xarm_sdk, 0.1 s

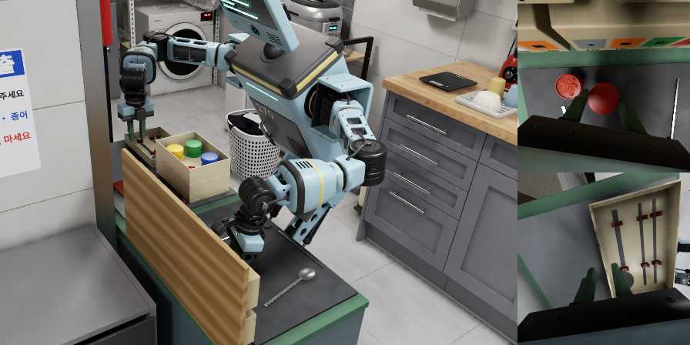R 505 -257 83, 0 0 -100, -100 0 0, 28. L 598 484 68, 20 -5 -98, -26 -97 0, 54. Base. Camera 1186 1276 903, -54 -68 -49, -80 59 8
right.set_servo_cartesian([505.0, -257.0, 83.0, -179.9, 0.1, -89.9])
right.set_gripper_position(217)
left.set_servo_cartesian([598.1, 484.0, 67.9, -180.0, -11.8, -14.9])
left.set_gripper_position(414)
base.move(0.0, 0.0, 0.0)

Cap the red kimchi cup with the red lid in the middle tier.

right.set_servo_cartesian([505.3, -256.9, 83.0, -179.9, 0.1, -89.9])
left.set_servo_cartesian([605.0, 529.1, 86.2, -180.1, -11.6, -14.8])
left.set_gripper_position(338)
base.move(0.1, 0.0, 0.0)
